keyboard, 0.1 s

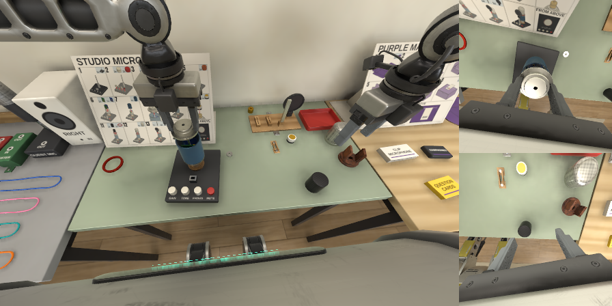R 308 284 252, 0 100 0, 93 0 36, 76. L -113 268 270, 0 100 0, 100 0 0, 51. Base. Head -6 55. Camera 476, 0 82 57, 100 0 0

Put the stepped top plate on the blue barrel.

L> f10 x10
